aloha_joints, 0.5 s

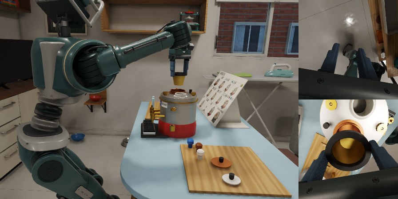R joints 113 25 -100 74 -70 96 -45, 530 -135 294, 0 0 -100, -100 -6 0, 79. L joints 89 78 -80 107 93 -98 -130, 402 401 191, 0 0 -100, 35 -94 0, 34. Torso joints 337. Base. Camera -229 -949 428, 56 79 -24, 82 -58 2
[1.556, 1.366, -1.401, 1.871, 1.616, -1.717, -2.273, 0.31, 1.976, 0.443, -1.741, 1.293, -1.222, 1.678, -0.791, 0.72, 0.337, 0.000, 0.000, 0.000]

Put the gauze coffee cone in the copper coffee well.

[1.556, 1.366, -1.400, 1.871, 1.617, -1.717, -2.274, 0.31, 1.954, 0.446, -1.747, 1.313, -1.235, 1.649, -0.779, 0.69, 0.337, 0.000, 0.000, 0.000]
